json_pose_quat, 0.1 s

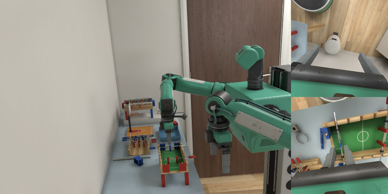R 501 -62 914, 1 0 -100, 7 100 0, 24. L 395 436 1071, 0 0 -100, 0 100 0, 110. Base. Camera 665 1196 1550, -4 -96 -28, -99 7 -9
{"right": {"position": [0.501, -0.062, 0.914], "rotation": [0.003, 0.033, 0.999, -0.001], "gripper": 0.024}, "left": {"position": [0.395, 0.436, 1.071], "rotation": [0.001, 0.000, -1.000, 0.001], "gripper": 0.110}, "base": [0.000, 0.000, 0.000]}

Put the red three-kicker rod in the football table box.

{"right": {"position": [0.515, -0.083, 0.943], "rotation": [0.003, 0.033, 0.999, 0.000]}, "left": {"rotation": [0.001, 0.000, -1.000, 0.000]}}
